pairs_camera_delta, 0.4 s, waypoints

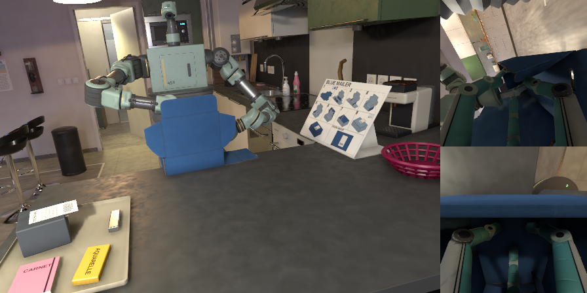R -169 68 1281, 9 95 30, 23 -32 92, 50, tips 0 -33 146, 29 16 147, -29 17 147. L -67 -18 1330, -90 43 -3, 35 77 54, 43, tips 0 30 147, 26 -15 146, -26 -15 147. Base. Camera 451, -9 -95 -30

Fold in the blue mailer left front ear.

R: position x=-2 y=+10 z=+4 rotation rx=-0.2 ry=-0.1 rz=+0.5 grip=+7 thumb thumb_x=+0 thumb_y=+0 thumb_z=+0 index index_x=+6 index_y=+4 index_z=+2 middle middle_x=-3 middle_y=+1 middle_z=+1 | L: position x=+7 y=+0 z=-2 rotation rx=-0.4 ry=-0.3 rz=-0.3 grip=+1 index index_x=-1 index_y=+0 index_z=+0 middle middle_x=+0 middle_y=+0 middle_z=+0 | base forward=+0 left=+0 turn_left=+0.0
